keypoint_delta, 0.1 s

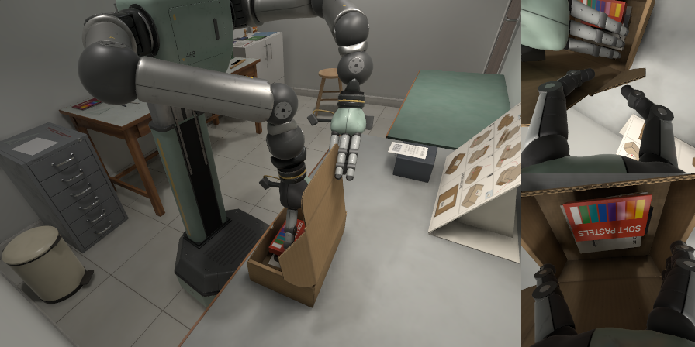R 63 506 479, 16 98 -9, 49 0 87, 126, tips 0 -89 138, 23 90 138, 0 91 138, -23 90 138. L 165 403 560, -13 91 -40, 34 42 84, 106, tips 0 29 145, 23 -28 147, 0 -94 136, -23 -95 135. Base. Camera 1388, -5 58 81, 100 9 0

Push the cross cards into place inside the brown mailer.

R488487493510498497496499504t500515507i500482508m500482508r500482508 L501500500501502504498498496t500501501m500501500r500500500 B500500500
